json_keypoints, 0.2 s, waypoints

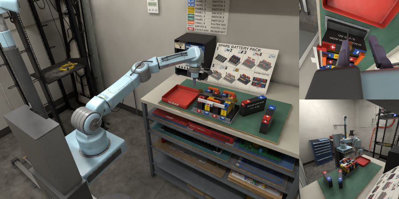R 697 -251 167, -1 0 -100, 87 49 -1, 37. Base. Camera -375 -787 836, 64 55 -54, 60 -79 -9
{"arm": {"points": [698.7, -251.1, 286.8, 672.8, -265.1, 167.0, 722.2, -237.2, 166.5]}, "base": [0.0, 0.0, 0.000]}

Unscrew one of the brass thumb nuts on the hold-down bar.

{"arm": {"points": [698.7, -250.7, 287.0, 672.8, -264.6, 167.3, 722.2, -236.8, 166.8]}, "base": [-0.6, -57.3, 0.002]}
